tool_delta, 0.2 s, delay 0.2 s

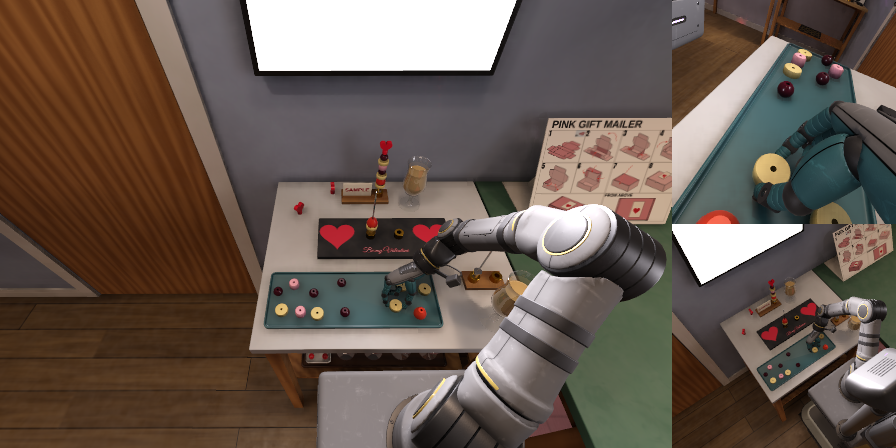R 144 679 327, -5 91 -42, -99 0 14, 15, tips 13 19 105, 13 58 105, 6 36 60. Base. Head -1 50. Camera 696, 0 76 65, 100 0 0

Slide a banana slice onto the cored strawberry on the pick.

R503500494500500500485t500506499i501496499m500501497 B500500500
